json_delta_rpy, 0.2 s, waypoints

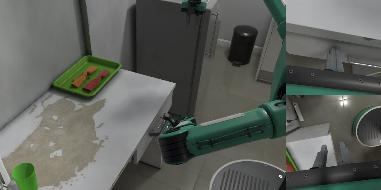R 569 -277 1071, -1 0 -100, -100 2 1, 30. L 598 153 688, 83 0 -56, -1 -100 -1, 0. Base. Camera 260 1058 1692, 31 -72 -62, -92 -40 1

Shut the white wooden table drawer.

{"right": {"position": {"x": 0.0, "y": 0.1, "z": 0.0}}, "left": {"position": {"x": 2.6, "y": -0.2, "z": 0.1}, "rotation": {"roll": 0.0, "pitch": 0.0, "yaw": 0.1}, "grip": 0.02}, "base": {"forward": -0.1, "left": 0.0, "turn_left": 0.0}}
